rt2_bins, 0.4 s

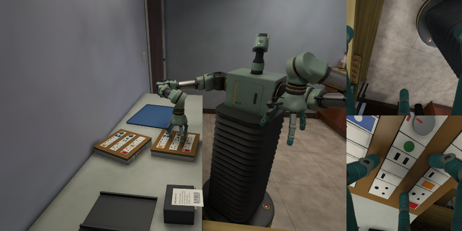R 422 -217 77, 0 0 -100, -52 85 0, 78, tips 0 -47 147, 41 23 146, -41 23 147. L 356 279 295, 0 0 -100, 0 -100 0, 142, tips 0 82 147, 71 -41 147, -71 -41 147. Base. Camera 1091 441 658, -62 -65 -43, -72 69 -1

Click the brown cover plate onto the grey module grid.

0 123 114 168 128 128 128 0 128 104 127 149 140 128 107 140 128 128 128 128 128 128 128 0 128 128 128 128 128 128 128 128 128 128 128 128
